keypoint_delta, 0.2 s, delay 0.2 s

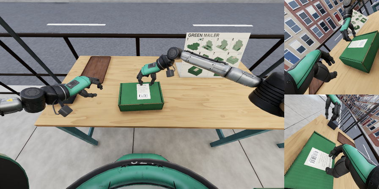R 24 427 400, -7 100 2, -99 -8 12, 36, tips 15 21 125, 24 72 125, 6 72 125, -10 40 66, -22 39 59. L -224 390 312, 23 90 36, -48 43 -77, 27, tips 15 -26 125, 24 -68 125, 6 -68 125, -10 -40 66, -22 -39 60. Base. Head 0 49. Camera 552, 0 80 60, 100 0 0

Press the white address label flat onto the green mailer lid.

R580480468472501507489492529t500500499i500500500m500500500r500500500l501500499 L500500499498501497503497504t500500500i500500500m500500500r500500499l500500500 B500500500
